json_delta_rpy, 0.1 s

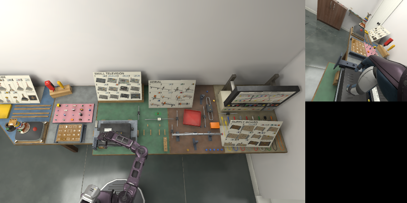R 494 76 912, -13 4 -99, 40 91 -2, 26, tips 13 13 105, 13 65 106, 5 36 62, -8 34 55, -18 33 50. Base. Camera 104 -310 2472, 43 -1 -90, -1 -100 1

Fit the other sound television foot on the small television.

{"arm": {"position": {"x": 6.5, "y": -18.0, "z": 0.6}, "rotation": {"roll": -0.2, "pitch": -0.3, "yaw": -5.5}, "grip": 0.27, "thumb": {"thumb_x": -0.9, "thumb_y": -11.1, "thumb_z": 2.0}, "index": {"index_x": -1.0, "index_y": 9.1, "index_z": 2.0}, "middle": {"middle_x": 0.0, "middle_y": 1.0, "middle_z": 0.1}, "ring": {"ring_x": 0.0, "ring_y": 0.2, "ring_z": 1.4}}}
